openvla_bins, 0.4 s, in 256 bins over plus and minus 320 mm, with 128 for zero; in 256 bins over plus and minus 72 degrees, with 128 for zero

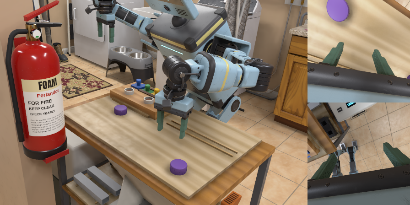R -241 -329 1569, -5 90 43, -58 -38 72, 110. L 56 90 1001, -5 89 45, -86 -27 44, 69. Base. Camera 1415, 5 -90 -44

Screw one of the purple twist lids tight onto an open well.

128 128 128 128 128 128 255 136 152 105 130 94 112 167 128 128 128
